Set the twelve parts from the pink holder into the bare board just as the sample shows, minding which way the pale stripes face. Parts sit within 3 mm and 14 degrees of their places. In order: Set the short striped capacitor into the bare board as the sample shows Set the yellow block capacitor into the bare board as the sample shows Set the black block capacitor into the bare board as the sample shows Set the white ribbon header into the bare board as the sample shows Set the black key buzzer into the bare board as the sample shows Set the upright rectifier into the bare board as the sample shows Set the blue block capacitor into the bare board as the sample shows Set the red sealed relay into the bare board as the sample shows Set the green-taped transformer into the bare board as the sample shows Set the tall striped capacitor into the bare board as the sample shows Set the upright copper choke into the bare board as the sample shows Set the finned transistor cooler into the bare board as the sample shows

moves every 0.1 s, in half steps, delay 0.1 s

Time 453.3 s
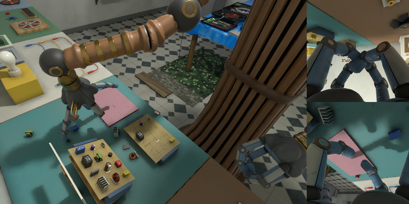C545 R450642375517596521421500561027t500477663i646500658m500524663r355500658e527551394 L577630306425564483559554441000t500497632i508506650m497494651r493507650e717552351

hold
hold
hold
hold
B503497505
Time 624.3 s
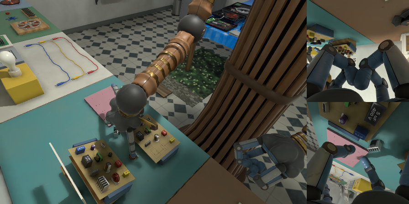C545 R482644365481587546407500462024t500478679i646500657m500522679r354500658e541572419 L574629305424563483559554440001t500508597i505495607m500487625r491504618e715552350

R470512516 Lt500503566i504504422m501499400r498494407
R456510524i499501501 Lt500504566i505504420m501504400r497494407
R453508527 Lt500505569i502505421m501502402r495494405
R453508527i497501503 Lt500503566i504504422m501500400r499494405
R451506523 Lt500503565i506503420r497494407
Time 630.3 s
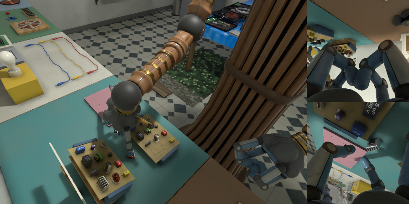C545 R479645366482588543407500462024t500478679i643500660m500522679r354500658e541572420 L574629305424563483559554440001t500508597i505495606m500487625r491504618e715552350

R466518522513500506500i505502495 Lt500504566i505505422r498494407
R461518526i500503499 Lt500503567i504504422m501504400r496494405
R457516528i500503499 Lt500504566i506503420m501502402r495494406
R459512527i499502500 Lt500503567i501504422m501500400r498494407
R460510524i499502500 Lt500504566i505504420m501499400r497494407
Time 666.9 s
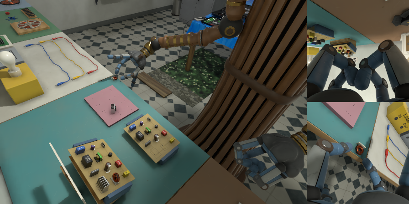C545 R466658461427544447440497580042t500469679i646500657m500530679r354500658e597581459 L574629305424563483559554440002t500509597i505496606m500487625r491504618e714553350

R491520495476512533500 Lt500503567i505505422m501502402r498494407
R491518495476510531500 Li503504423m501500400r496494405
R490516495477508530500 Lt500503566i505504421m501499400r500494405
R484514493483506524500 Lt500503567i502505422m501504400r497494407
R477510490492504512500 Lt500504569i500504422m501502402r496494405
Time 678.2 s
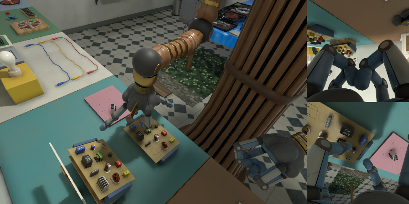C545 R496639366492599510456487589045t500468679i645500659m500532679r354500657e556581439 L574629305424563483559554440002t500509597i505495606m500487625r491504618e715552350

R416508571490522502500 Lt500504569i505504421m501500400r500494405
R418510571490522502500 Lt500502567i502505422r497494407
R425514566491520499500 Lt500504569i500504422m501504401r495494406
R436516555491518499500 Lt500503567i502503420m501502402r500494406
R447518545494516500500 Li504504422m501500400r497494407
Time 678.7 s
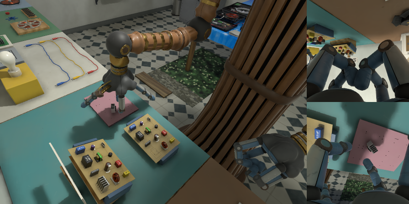C545 R474640385494600502476497597045t500468679i645500659m500532679r354500657e556581445 L574629305424563483559554440002t500509597i505495606m500487625r491504618e715552350

R459516533496512500500 Lt500505569i503503423r495494406
R472512522498506501500 Lt500503567i505503421m501504400r500494406
R485508510 Li501504422m501502402r497494407
Lt500504569i502504420m501500400r495494406
Lt500503567i505505422m501499400r500494406
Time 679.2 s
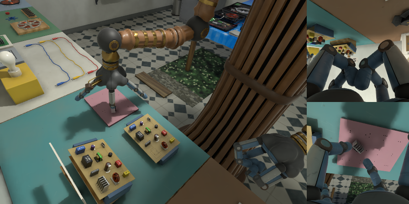C545 R467642391494600499483500599045t500468679i645500659m500532679r354500657e554581446 L574629305424563483559554440002t500509597i505495606m500487625r491504618e715552350

Lt500504569i503504423m501504400r497494408
Lt500503567i505504421m501502402r495494406
Li502505422m501500400r500494406
R495506498 Lt500504569i500504422r497494408
Lt500502566i502503420m501504400r495494406
Lt500504569i504504422m501502402r499494406
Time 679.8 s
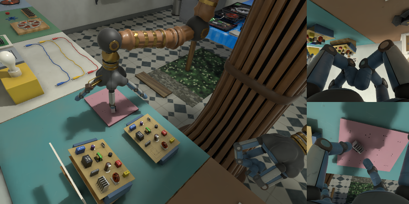C545 R467642391493600499483500599045t500468679i645500659m500532679r354500657e554581445 L574629305424563483559554440002t500509597i505495606m500487625r491504618e715552350

Lt500503566i503503423m501500400r497494408
Lt500503567i505503421r495494406
R496508500 Lt500504569i501504422m501504401r498494407
R496526501498502501500 Lt500503567i502504420m501502402r497494408
R497548503498504501500 Li505505422m501500400r495494406
R497552503 Lt500505569i503504423m501499400r498494407
R496544501 Lt500503567i505504421m501504401r496494405
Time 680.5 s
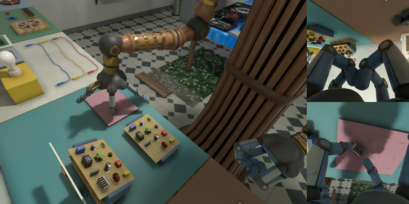C545 R467649392493600499485500599045t500468679i645500659m500532679r354500657e554581446 L574629305424563483559554440002t500509597i505495606m500487625r491504618e715552350

R497528499 Li502505422m501502402r495494406
Lt500504569i500504422m501500400r498494407
R497506499 Lt500502567i502503420r496494405
Lt500504569i504504422m501504400r500494405
Rt500501500m500498500 Lt500503567i503503423m501502402r498494407
Rt500505500m500495500 Li505503421m501500400r496494405
Rm500495500 Lt500505569i501504422m501499400r500494405
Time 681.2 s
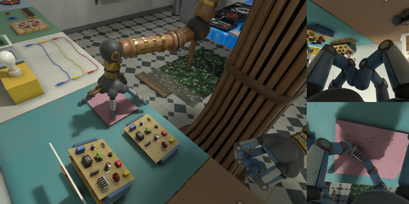C545 R467652392493600499485500599045t500468679i645500659m500532679r354500657e555581446 L574629305424563483559554440002t500509597i505496606m500487625r491504618e715552350

R497506499t500505500m500495500 Lt500503567i502504420m501504401r497494407
Rt500505500m500495500 Li505505422m501502402r496494405
Rt500505500m500495500 Lt500504569i503504423m501500400r500494405
Rt500501500m500499500 Lt500503567i505504421r497494407
Rt500502498i500500499m500494497r502500502 Lt500504569i502505422m501504401r495494406
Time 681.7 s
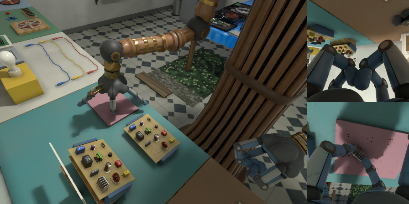C545 R467653392493600499485500599031t500475679i645500659m500526680r354500657e555581446 L574629305424563483559554440002t500509597i505495606m500487625r491504618e715552350

Rt500505496i497500502m500489494r507500506 Lt500503567i500504422m501502402r500494405
Rt500508496i493500506m500487493r507500506 Li502503420m501500400r497494407
Ri493500505m500489494r508500506 Lt500504569i504504422r495494405
Ri494500504r508500506 Lt500503567i503503423m501504400r500494405
Ri495500503m500490495r508500506 Li505503421m501502402r497494407
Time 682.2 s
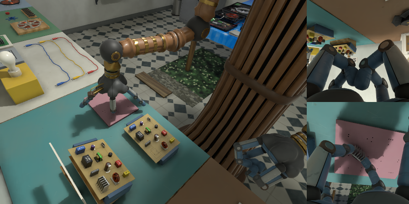C545 R467653392493600499485500599029t500475678i636500666m500524678r361500663e555581446 L574629305424563483559554440002t500509597i505495606m500487625r491504618e715552350

Ri492500505r508500505 Lt500504569i501504422m501500400r495494405
Ri492500505r508500505 Lt500503567i502504420r500494405
Ri492500505r508500505 Lt500504569i505505422m501504401r497494407
R496500500i494500503r508500505 Lt500503567i503504423m501502402r495494405
R497490499r508500504 Li505504421m501500400r500494405
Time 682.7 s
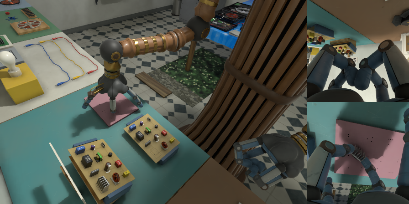C545 R467653392493600499485500599029t500475678i625500673m500524678r373500672e555581446 L574629305424563483559554440002t500509597i505495606m500487625r491504618e715552350

R505474490500498500500i497500501r505500502 Lt500504569i502505422r497494407
R517462476500494500500i496500502r504500501 Lt500503567i500504422m501504400r495494406
R535454456502486499500i496500502r504500502 Li502503420m501502402r500494405
R550454435501480497500 Lt500504569i504504422m501500400r497494407
R561468420499478498500 Lt500502566i503503423r495494406
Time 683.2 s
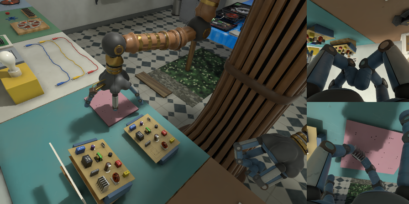C545 R472643387493600498480500598029t500475678i618500676m500524678r383500676e556582446 L574629305424563483559554440002t500509597i505495606m500487625r491504618e715552350

R567486414499476498500 Lt500504569i505503421m501504400r500494405
R571498412499474498500 Lt500503567i501504422m501502402r497494407
R573502411500474500500 Li502504420m501500400r495494406
R573506411500474500500 Lt500504569i505505422m501499400r500494406
R572506410499474498500 Lt500503567i503504423m501504400r497494407
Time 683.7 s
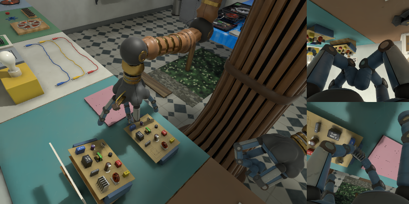C545 R491638363493600497457500590029t500475678i617500677m500524678r385500677e558581442 L574629305424563483559554440002t500509597i505495606m500487625r491504618e715552350

R570506410497474499500 Li505504421m501502402r495494406
R568510415497474499500e509502496 Lt500504569i502505422m501500400r500494406
R561516425497476499500 Lt500503567i500504422r497494408
R549522438497480499500 Li502503420m501504401r495494406
R531530458497488499500 Lt500504569i504504422m501502402r500494406
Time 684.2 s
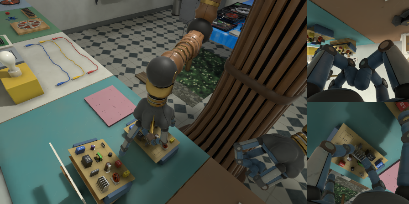C545 R511639340494600496437500578029t500475678i617500677m500524678r385500677e554580435 L574629305424563483559554440002t500509597i505495606m500487625r491504618e715553350

R514536480 Lt500503567i503503423m501500400r497494408
R503528492499498498500 Lt500504569i505503421m501499400r495494406
R499514498 Lt500503567i501504422m501504401r499494406
Li502504420m501502402r497494408
Lt500504569i505505422m501500400r495494406
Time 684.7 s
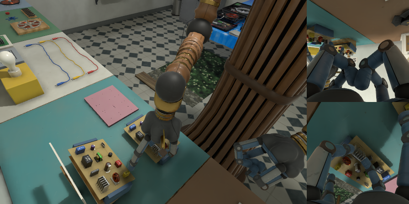C545 R516645334495600495432500574029t500475678i617500677m500524678r385500677e553579432 L574629305424563483559554440002t500509597i505495606m500487625r491504618e715553350

R496504500498500501500 Lt500503567i503504423r498494407
R496506500495500498500 Li505504421m501504401r497494408
R494508500491502495500 Lt500504569i502505422m501502402r495494406
R494510502492502497500 Lt500503567i500504422m501500400r498494407
R496512501 Li502503420m501499401r496494406
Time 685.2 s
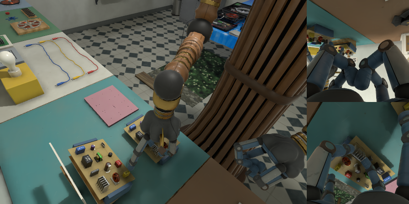C545 R516645334496600491433504574029t500475678i617500677m500524678r385500677e554579434 L574629305424563483559554440002t500509597i505495606m500487625r491504618e715552350

R497512499 Lt500504569i504504422m501504401r500494405
R497510497 Lt500502567i503503423m501502402r498494407
R497508497 Lt500504569i505503421m501500400r496494405
R497508499 Lt500503567i501504422r500494405
R497510499 Li502504420m501504401r497494407
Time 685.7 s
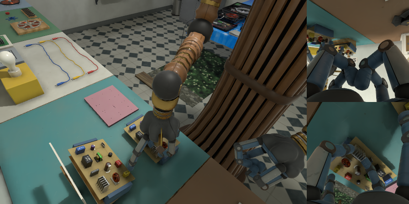C545 R516647334496599490433505574029t500475678i617500677m500524678r385500677e555580434 L574629305424563483559554440002t500509597i505495606m500487625r491504618e715553350

R497512499t500508496i499500500m500491496 Lt500504569i505505422m501502402r495494406
R497514499 Lt500503567i503504423m501500400r500494405
Li505504421m501499401r497494407
Lt500504569i502505422m501504401r495494406
Lt500503567i500504422m501502402r500494405
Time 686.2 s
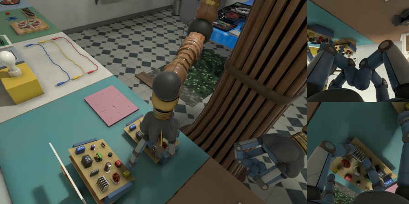C545 R516648334496599490433505574029t500476678i616500677m500525678r385500677e555580434 L574629305424563483559554440002t500509597i505495606m500487625r491504618e715553350

Rt500506497m500492496 Li502503420m501500400r497494407
Rt500502499m500497499 Lt500504569i504504422r495494406
R498504501t500499500m500501500 Lt500502567i503503423m501504401r500494405
Rt500498500 Lt500504569i505503421m501502402r497494407
Rt500498500m500502500 Lt500503567i501504422m501500400r495494406
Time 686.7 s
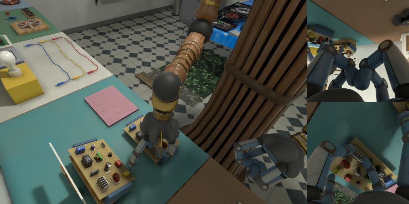C545 R516648334496599490433505574030t500476678i616500677m500525679r385500677e555580434 L574629305424563483559554440002t500509597i505495606m500487625r491504618e715552350

Rt500497500m500502500 Li502504420m501499401r500494405
Rt500497500m500503500 Lt500504569i505505422m501504401r497494407
Lt500503567i503504423m501502402r495494406
R497504499i507500497r493500496 Li505504421m501500400r500494406
R497490499t500499501i517500491m500501500r483500491 Lt500504569i502505422r497494408
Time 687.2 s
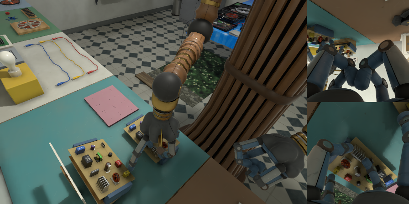C545 R516648334496599490433505574037t500472678i616500677m500529679r385500677e555580434 L574629305424563483559554440002t500509597i505495606m500487625r491504618e715553350

R497474499t500499501i517500490m500501500r480500488 Lt500503567i500504422m501504401r495494406
R495470498500500500500i521500486r484500489 Li502503420m501502402r499494406
R495474498t500499500i518500487r488500491 Lt500504569i504504422m501500400r497494408
R497486499i511500491r491500493 Lt500503567i503503423r495494406
R497498499i507500495r493500495 Lt500504569i505503421m501504401r498494407
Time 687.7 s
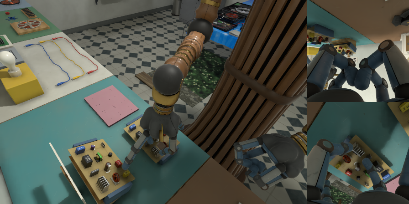C545 R516641334496599490433505574040t500470679i638500663m500530679r362500664e555580434 L574629305424563483559554440002t500509597i505496606m500487625r491504618e715553350

Rr496500497 Lt500503567i501504422m501502402r497494408
Ri502500499r498500498 Li502504420m501500400r495494406
R497504499t500498500m500502500 Lt500504569i505505422m501499401r498494407
R494484507t500493500m500508500r499500499 Lt500503567i503504423m501504401r496494406
R488462518502500499500t500487500m500513500r496500496 Li505504421m501502402r500494405
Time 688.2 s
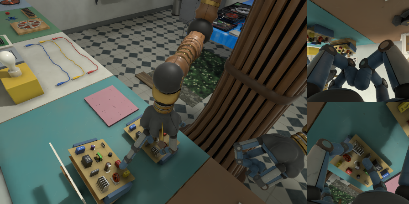C545 R516641334497599490433505574041t500469679i645500658m500530679r357500660e554580434 L574629305424563483559554440002t500509597i505495606m500487625r491504618e715553350

R477464550506500498500t500488500i501500499m500512500 Lt500504569i502505422m501500400r497494407
R464480583509500496500m500508500 Lt500503567i500504422r495494406
R460492591510500494500r497500498 Li502503420m501504401r500494405
R461498582509500496500i502500498 Lt500504569i504504423m501502402r497494407
R470504565509500496500 Lt500502567i503503423m501500400r495494406
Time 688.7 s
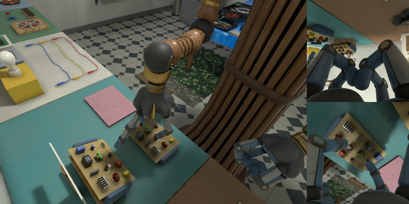C545 R509632350499600494433504574069t500455679i644500659m500544679r356500660e558581440 L574629305424563483559554440002t500509597i505495606m500487625r491504618e715552350

R478504547507500497500 Lt500504569i505503421m501499401r500494405
R486504525 Lt500503567i501504422m501504401r497494407
Li502504420m501502402r495494406
Lt500504569i505505422m501500400r500494405
Lt500503567i503504423m501499401r497494407
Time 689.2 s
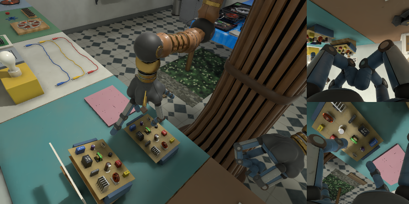C545 R505631361500600498433502574070t500455679i644500659m500545679r354500658e560582443 L574629305424563483559554440002t500509597i505495606m500487625r491504618e715552350

R496506501 Li505504421m501504401r495494406
Lt500504569i502505422m501502402r500494405
Lt500503567i500504422m501500400r497494407
Li502503420r495494406
Lt500504569i504504423m501504401r500494406
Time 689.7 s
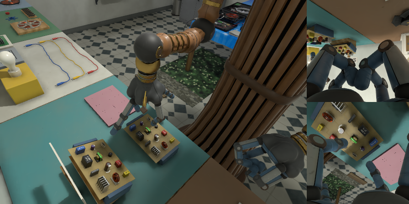C545 R505632362500600499433501574070t500455679i644500659m500545679r354500658e560582443 L574629305424563483559554440002t500509597i505495606m500487625r491504618e715553350

Lt500502567i503503423m501502402r497494408
Lt500504569i505503421m501500400r495494406
Lt500503567i501504422m501499401r500494406
Li502504420m501504401r497494408
Lt500504569i505505422m501502402r495494406
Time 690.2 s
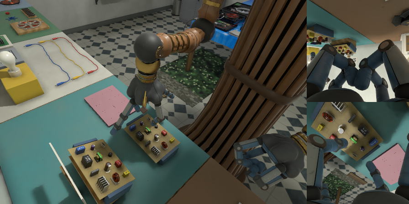C545 R505632362500600499433501574070t500455679i644500659m500545679r354500658e560582443 L574629305424563483559554440002t500509597i505495606m500487625r491504618e715553350

Lt500503567i503504423m501500400r498494407
Li505504421m501499401r497494408
Lt500504569i502505422m501504401r495494406
Lt500503567i500504422m501502402r498494407
Li502503420m501500400r496494406
Lt500504569i504504423m501499401r500494405
Lt500502567i503503423m501504401r498494407
Lt500504569i505503421m501502402r496494406
Lt500503567i501504422m501500400r500494405
Li502504420m501499401r497494407
Lt500504569i505505422m501504401r495494406
Lt500503567i503504423m501502402r500494405
Li505504421m501500400r497494407
Lt500504569i502505422m501499401r495494406
Lt500503567i500504422m501504401r500494405
Li502503420m501502402r497494407
Lt500504569i504504423m501500400r495494406
Lt500502567i503503423r500494406
Lt500504569i505503421m501504401r497494408
Lt500503567i501504422m501502402r495494406
Li502504420m501500400r498494407
Lt500504569i505505422m501499401r496494406
Lt500503567i503504423m501504401r500494405
Li505504421m501502402r498494407
Lt500504569i502505422m501500400r495494406
Lt500503567i500504422r500494405
Lt500502567i502503420m501504401r497494407
Lt500504569i504504423m501502402r495494406
Lt500502567i503503423m501500400r500494406
Lt500504569i505503421m501499401r497494407
Lt500503567i501504422m501504401r495494406
Li502504420m501502402r500494406
Lt500504569i505505422m501500400r497494408
Lt500503567i503504423m501499401r495494406
Li505504421m501504401r498494407
Lt500504569i502505422m501502402r496494406
Lt500503567i500504422m501500400r500494405
Li502503420m501499401r498494407
Lt500504569i504504423m501504401r496494406
Lt500502567i503503423m501502402r500494405
Lt500504569i505503421m501500400r497494407
Lt500503567i501504422m501499401r495494406
Li502504420m501504401r500494405
Lt500504569i505505422m501502402r497494407
Lt500503567i503504423m501500400r495494406
Li505504421m501499401r500494406
Lt500504569i502505422m501504401r497494408
Lt500503567i500504422m501502402r495494406
Lt500502567i502503420m501500400r498494407
Lt500504569i504504423r496494406
Lt500502567i503503423m501504401r500494405
Lt500504569i505503421m501502402r498494407
Lt500503567i501504422m501500400r495494406
Li502504420m501499401r500494405
Lt500504569i505505422m501504401r497494407
Lt500503567i503504423m501502402r495494406
Li505504421m501500400r500494405
Lt500504569i502505422r497494407
Lt500503567i500504422m501504401r495494406
Lt500502567i502503420m501502402r500494406
Lt500504569i504504423m501500400r497494408
Lt500502567i503503423m501499401r495494406
Lt500504569i505503421m501504401r499494406
Lt500503567i501504423m501502402r497494408
Lt500502567i502504420m501500400r495494406
Lt500504569i505505423m501499401r498494407
Lt500503567i503504423m501504401r496494406
Li505504421m501502402r500494405
Lt500504569i502505422m501500400r497494407
Lt500503567i500504422m501499401r495494406
Li502503420m501504401r500494405
Lt500504569i504504423m501502402r497494407
Lt500502567i503503423m501500400r495494406
Lt500504569i505503421m501499401r500494406
Lt500503567i501504423m501504401r497494408
Lt500502567i502504420m501502402r495494406
Lt500504569i505505422m501500400r498494407
Lt500503567i503504423m501499401r496494406
Li505504421m501504401r500494405
Lt500504569i502505422m501502402r498494407
Lt500503567i500504422m501500400r495494406
Lt500502567i502503420m501499401r500494405
Lt500504569i504504423m501504401r497494407
Lt500502567i503503423m501502402r495494406
Lt500504569i505503421m501500400r500494406
Lt500503567i501504422m501499401r497494408
Li502504420m501504401r495494406
Lt500504569i505505422m501502402r498494407
Lt500503567i503504423m501500400r496494406
Li505504421m501499401r500494405
Lt500504569i502505422m501504401r498494407
Lt500503567i500504423m501502402r495494406
Lt500502567i502503420m501500400r500494405
Lt500504569i504504423m501499401r497494407
Lt500502567i503503423m501504401r495494406
Lt500504569i505503421m501502402r500494406
Lt500503567i501504423m501500400r497494408
Lt500502567i502504420m501499401r495494406
Lt500504569i505505423m501504401r498494407
Lt500503567i503504423m501502402r496494406
Li505504421m501500400r500494405
Lt500504569i502505422m501499401r498494407
Lt500503567i500504422m501504401r495494406
Lt500502567i502503420m501502402r500494406
Lt500504569i504504423m501500400r497494407
Lt500502567i503503423m501499401r495494406
Lt500504569i505503421m501504401r500494406
Lt500503567i501504423m501502402r497494408
Lt500502567i502504420m501500400r495494406
Lt500504569i505505422m501499401r498494407
Lt500503567i503504423m501504401r496494406
Li505504421m501502402r500494405
Lt500504569i502505422m501500400r498495407
Lt500503567i500504423m501499401r495494406
Lt500502567i502503420m501504401r500494406
Lt500504569i504504423m501502402r497495407
Lt500502567i503503423m501500400r495494406
Lt500504569i505503421m501499401r500494406
Lt500503567i501504423m501504401r497494408
Lt500502567i502504420m501502402r495494406
Lt500504569i505505423m501500400r498494407
Lt500503567i503504423m501499401r496494406
Lt500502567i505504421m501504401r500494405
Lt500504569i502505422m501502402r498494407
Lt500503567i500504423m501500400r495494406
Lt500502567i502503420m501499401r500494406
Lt500504569i504504423m501504401r497494407
Lt500502567i503503423m501502402r495494406
Lt500504569i505503421m501500400r500494406
Lt500503567i501504423m501499401r497494408
Lt500502567i502504420m501504401r495494406
Lt500504569i505505423m501502402r498494407
Lt500503567i503504423m501500400r496494406
Li505504421m501499401r500494405
Lt500504569i502505422m501504401r498494407
Lt500503567i501504423m501502402r495494406
Lt500502567i502503420m501500400r500494406
Lt500504569i504504423m501499401r497494407
Lt500502567i503503423m501504401r495494406
Lt500504569i505503421m501502402r500494406
done
